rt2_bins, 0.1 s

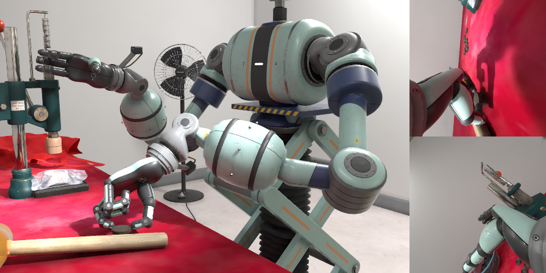R 608 -54 311, 58 81 3, 78 -57 25, 96, tips 15 -12 123, 21 106 124, 4 106 125, -13 107 122. L 608 187 15, 41 50 -76, -76 64 1, 17, tips 17 -24 107, 17 -69 108, 6 -44 65, -10 -43 58. Camera 879 835 297, -56 -81 -16, -82 57 -1

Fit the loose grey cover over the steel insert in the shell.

0 128 128 128 128 128 128 0 128 128 128 128 128 128 128 128 128 128 128 128 128 128 127 128 128 128 250 128 128 128 128 128 128 128 128 128 128 128 128
